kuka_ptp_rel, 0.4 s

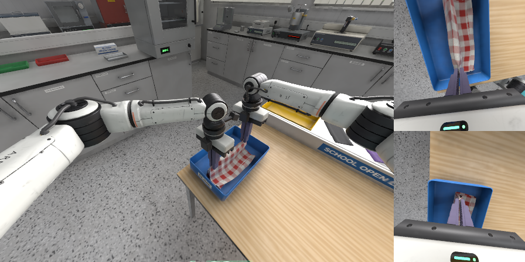R joints 84 28 -91 65 -93 92 -94, 554 -223 83, -10 -9 -99, -74 -65 13, 5. L joints 82 4 -92 80 89 -83 27, 418 -68 84, -10 -8 -99, -75 -65 13, 5. Torso joints 379. Base. Head 0 46. Camera 151 0 549, 70 0 -72, 0 -100 0

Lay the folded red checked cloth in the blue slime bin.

R: PTP_REL {A1 -2.16, A2 -8.16, A3 -0.98, A4 -12.94, A5 -0.53, A6 -0.92, A7 -4.35}
R: GRIP(4.8)
L: PTP_REL {A1 -3.13, A2 2.07, A3 -0.17, A4 -3.88, A5 -0.29, A6 2.10, A7 -5.83}
L: GRIP(4.3)
